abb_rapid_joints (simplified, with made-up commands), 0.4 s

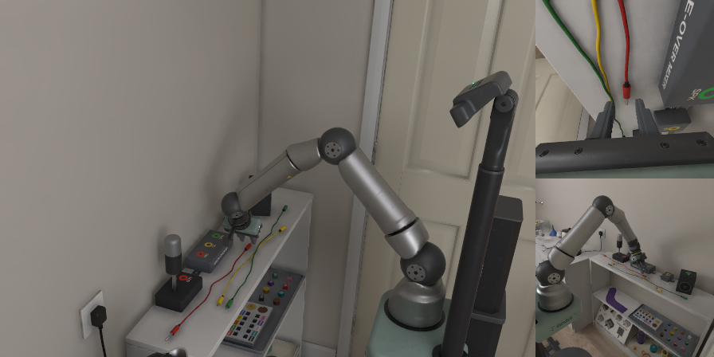R joints 12 40 13 96 127 -57 123, 589 -150 46, 0 -55 -83, 100 -1 1, 30. Torso joints 488. Camera 10 1392 1069, 29 -85 -44, -94 -33 3
MoveAbsJ [12.4,39.7,13.3,96.0,127.4,-57.3,123.1], v10, fine, tool0;
g_MoveTo 29.7;
Set_torso [487.6];

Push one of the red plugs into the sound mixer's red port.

MoveAbsJ [12.9,40.3,13.6,95.0,128.4,-58.0,122.4], v10, fine, tool0;
g_MoveTo 20.7;
